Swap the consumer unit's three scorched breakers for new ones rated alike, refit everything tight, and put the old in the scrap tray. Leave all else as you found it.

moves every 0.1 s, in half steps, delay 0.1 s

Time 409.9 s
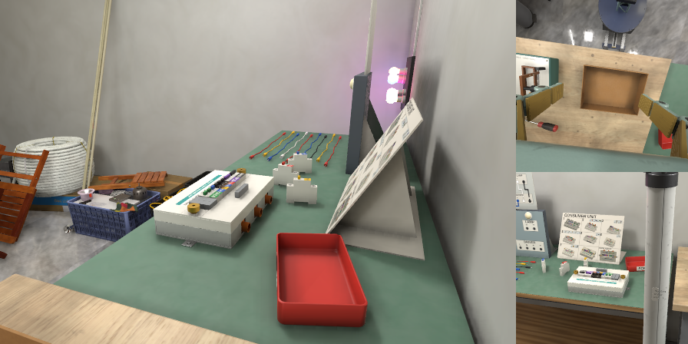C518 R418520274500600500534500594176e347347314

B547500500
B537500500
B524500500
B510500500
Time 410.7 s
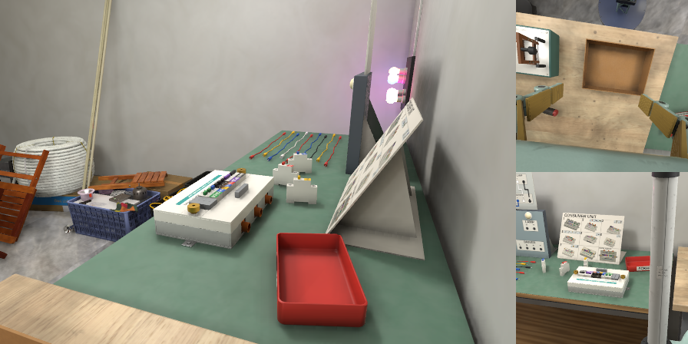C518 R437520267500600500534500594176e369348306

hold
R504500515500498500460
R509500534500496500460
R518500564500490500460
R524500591500486500460
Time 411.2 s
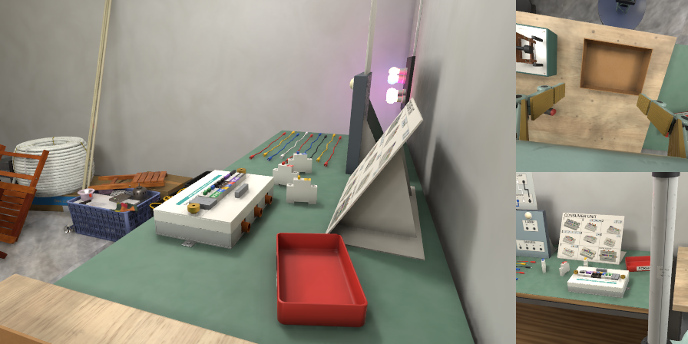C518 R438520270500600500533500595163e370347308

R529500610500484500460
R532498618500484500460
R535498622503484499460
R534500624504482500460
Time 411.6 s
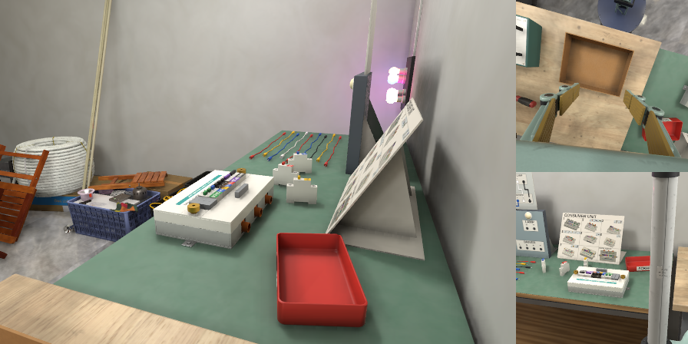C518 R444520293500600498522502598106e373346321

R532502623504482500460
R534502624504482500460
R534500624504482500468
R535500622505482498500
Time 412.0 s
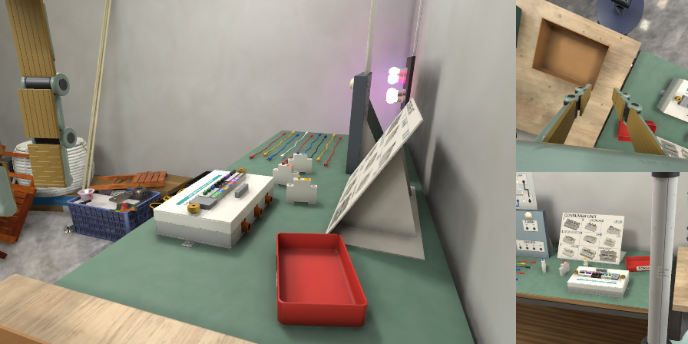C518 R451520320499600498508502600048e377346335

R535500622505482498500
R533500621505482498500
R534500624506482501500
R534500624506482501500
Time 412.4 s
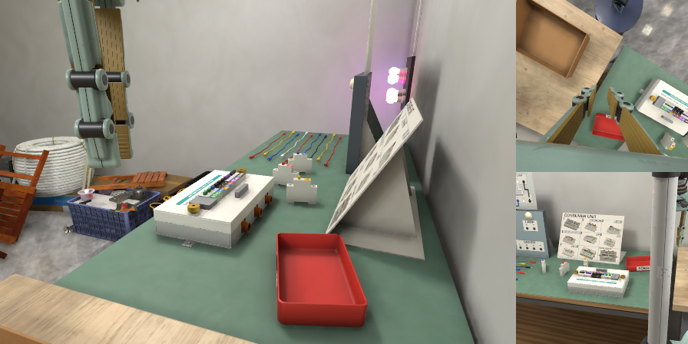C518 R459520347500600497495503600031e380347349

R535502622505484498500
R533500621505484498500
R534500624504482500500
R536502624504482500500
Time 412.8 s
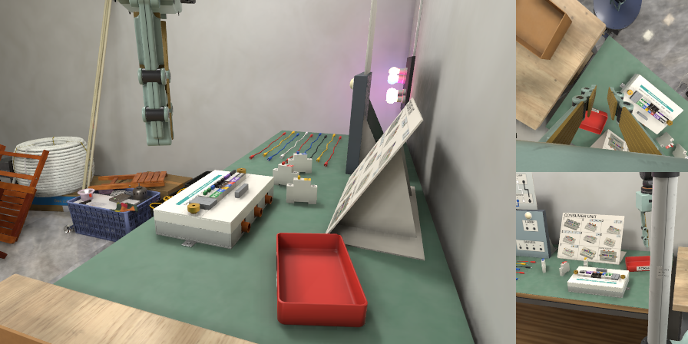C518 R466520374500600498482502598031e385351363

R536502624505482498500
R533498621505482498500
R535500622505482498500
R535502622504482500500
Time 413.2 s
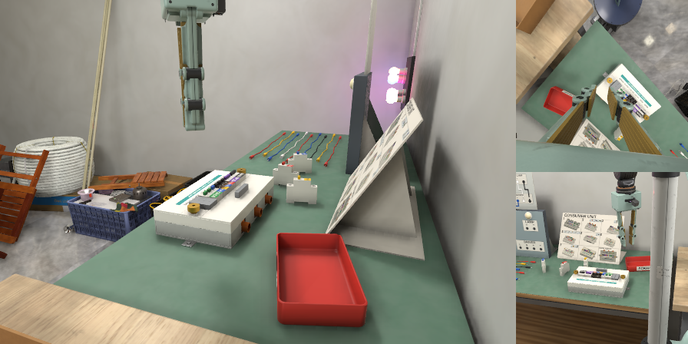C518 R473520401500600498468502595031e389356377

R535502622504484500500
R535506622505484498500
R534518617505482498500
R532534612505480498500
